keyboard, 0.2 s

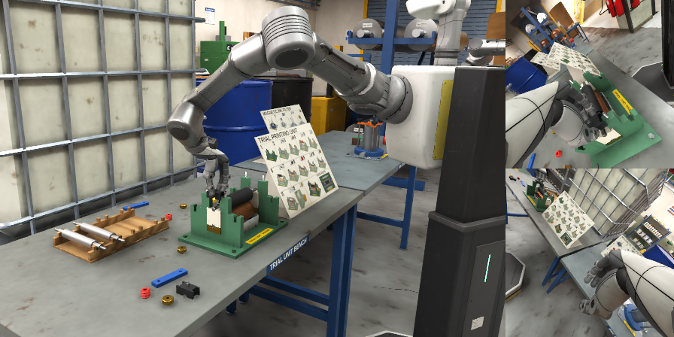R 806 188 1768, 0 100 0, -99 0 17, 34, tips 14 26 134, 25 76 136, 7 76 136, -11 76 131. L -95 375 1147, 1 100 0, -53 0 -85, 19, tips 16 -32 134, 26 -68 135, 7 -68 135, -11 -47 60. Base. Camera 539, 1 26 97, 100 -2 0

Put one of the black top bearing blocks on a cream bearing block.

R> x1 L> s1 x15 thumb 0 1 1
